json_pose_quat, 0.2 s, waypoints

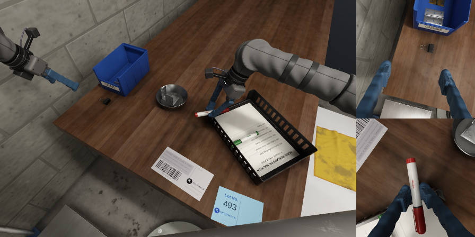R 518 -185 868, -3 34 -94, 100 9 0, 15. L 651 357 950, 38 -20 -90, -49 -87 -1, 90. Camera 93 -8 1418, 59 -7 -80, -11 -99 0
{"right": {"position": [0.518, -0.185, 0.868], "rotation": [0.128, -0.663, -0.728, -0.120], "gripper": 0.015}, "left": {"position": [0.651, 0.357, 0.950], "rotation": [0.052, 0.944, -0.247, 0.213], "gripper": 0.090}}

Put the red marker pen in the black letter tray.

{"right": {"position": [0.502, -0.249, 0.872], "rotation": [0.134, -0.607, -0.776, -0.107], "gripper": 0.009}, "left": {"position": [0.652, 0.357, 0.950], "rotation": [0.053, 0.944, -0.247, 0.214]}}
